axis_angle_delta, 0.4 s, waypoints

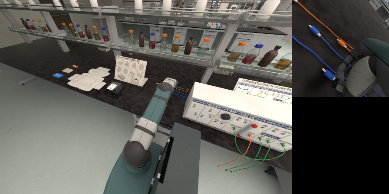R 42 -757 839, -1 0 -100, -3 -100 0, 0, tips 18 41 106, 19 52 108, 7 44 70. Base. Head -66 46. Camera -27 99 1590, 29 -64 -72, -91 -41 0

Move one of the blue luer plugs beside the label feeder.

position: 0.0 0.0 0.0; gripper: 0.7; thumb: 0.0 -1.1 0.1; index: -0.1 1.2 0.0; middle: 0.0 0.0 0.2
base: 0.0 0.0 0.0
head: 0.2 0.0
